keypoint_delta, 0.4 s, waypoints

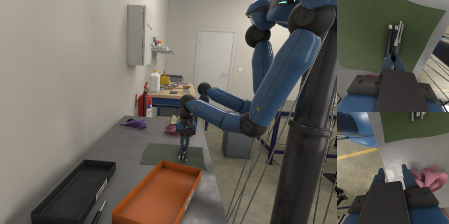R 205 375 1155, 0 100 0, -100 0 8, 50. L 101 416 967, 0 100 -1, 100 0 -9, 13. Base. Camera 469, 1 24 97, 100 -5 0

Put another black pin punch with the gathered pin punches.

R500500500 L503519502487500501513500499 B500500500
